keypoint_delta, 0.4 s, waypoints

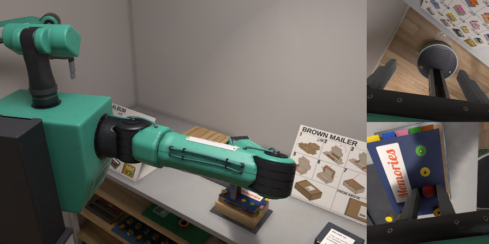R 198 797 995, 1 100 0, -62 0 -79, 31. L -514 422 1300, 0 100 0, 98 0 -22, 110. Base. Camera 893, 0 44 90, 100 0 0

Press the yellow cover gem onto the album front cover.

R498491503502500500502500500 L500500500500500500500500500 B500500500
